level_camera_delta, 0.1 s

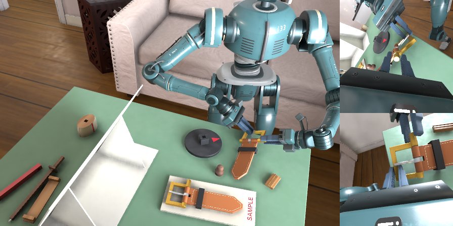R 337 950 930, 73 56 -39, -47 0 -88, 12. L 376 917 845, -77 48 41, 60 76 24, 26. Base. Camera 979, 0 67 74, 100 0 0

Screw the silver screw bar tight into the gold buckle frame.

R500499500500500500488 L513491493 B500500500
